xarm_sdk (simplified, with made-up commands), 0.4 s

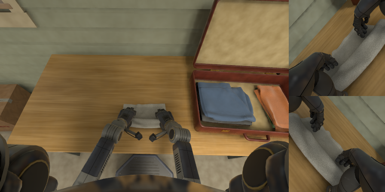R 351 -85 821, 9 0 -100, 95 31 9, 67, tips 15 7 125, 21 90 126, 4 89 125, -12 90 122, -27 90 109. L 356 83 823, 9 0 -100, -95 30 -9, 73, tips 15 -3 124, 21 -91 125, 4 -91 125, -13 -91 122, -27 -93 107. Base. Head 1 60. Camera 98 2 1560, 50 1 -87, 2 -100 0
right.set_servo_cartesian([351.2, -84.7, 820.5, 175.0, 1.4, 108.3])
right.set_gripper_position(597)
right.move_thumb(14.9, 6.8, 124.9)
right.move_index(20.9, 89.7, 125.6)
right.move_middle(3.8, 88.9, 125.1)
right.move_ring(-12.5, 90.3, 121.8)
right.move_little(-27.3, 89.7, 109.0)
left.set_servo_cartesian([356.1, 83.4, 823.1, -174.9, 1.6, -107.3])
left.set_gripper_position(646)
left.move_thumb(15.0, -2.9, 124.3)
left.move_index(21.0, -90.9, 125.1)
left.move_middle(3.9, -90.8, 125.4)
left.move_ring(-12.8, -91.5, 121.7)
left.move_little(-27.3, -92.7, 107.4)
base.move(0.0, 0.0, 0.0)
head.move(1.0, 60.1)

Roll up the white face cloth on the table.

right.set_servo_cartesian([350.9, -84.1, 819.2, 174.9, 1.4, 108.3])
right.set_gripper_position(624)
right.move_thumb(14.9, 4.1, 124.8)
right.move_index(21.0, 89.0, 125.7)
right.move_middle(3.8, 89.9, 125.1)
right.move_ring(-12.5, 88.3, 121.8)
right.move_little(-27.3, 90.8, 109.0)
left.set_servo_cartesian([354.6, 82.7, 821.3, -174.9, 1.6, -107.2])
left.set_gripper_position(620)
left.move_thumb(15.0, -5.9, 124.3)
left.move_index(21.0, -88.9, 125.1)
left.move_middle(3.9, -91.0, 125.4)
left.move_ring(-12.8, -89.5, 121.7)
left.move_little(-27.3, -91.7, 108.4)
base.move(0.1, -0.1, 0.0)
head.move(1.1, 59.9)
